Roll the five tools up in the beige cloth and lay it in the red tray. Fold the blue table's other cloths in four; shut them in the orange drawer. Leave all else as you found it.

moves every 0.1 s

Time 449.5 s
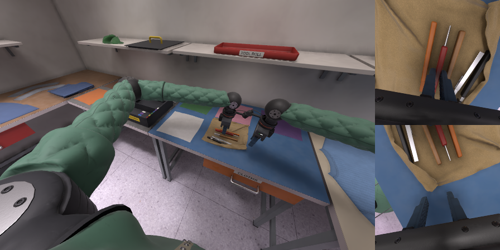C541 R584624360488599508556500583039e679563266 L556634388500600500458500409010e430564390

L499508499
L499505499500500500510
L499501499500500500506
hold
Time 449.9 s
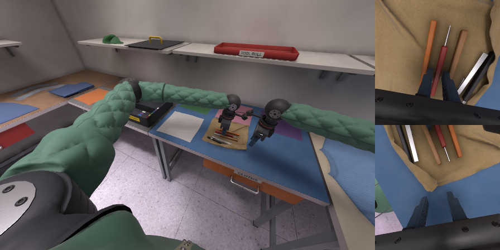C541 R584624360488599508556500583039e679563266 L556636387500600500458500409016e430565390

hold
hold
L499493500
L499488499
L498484497500501500500
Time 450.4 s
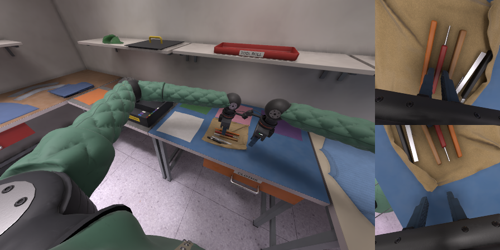C541 R584624360488599508556500583039e679563266 L556634387500600500458500409016e430564390

L496484493500502500509
L492489488500503500500
L488495483500505500507e494498499
L486498480500506500500
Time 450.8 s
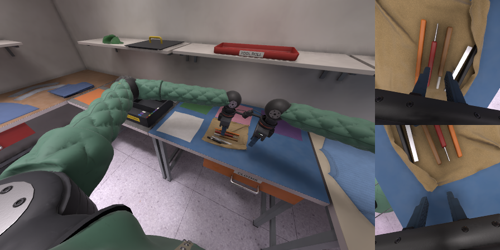C541 R584625360488599508556500583039e678563266 L553630383500600500454500411031e427562390

L486498479500506500506
L487502480500506500500
L489503483500505500500
L492509487
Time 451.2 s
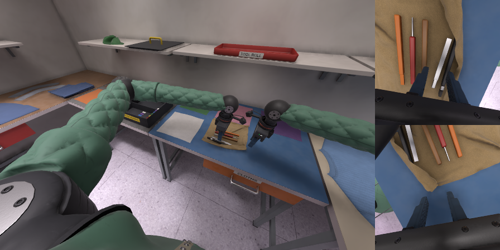C541 R584625360488599508556500583039e679563266 L548632375500600500447500415037e423563389

L496513492
L498512496
L499508498
L499504498
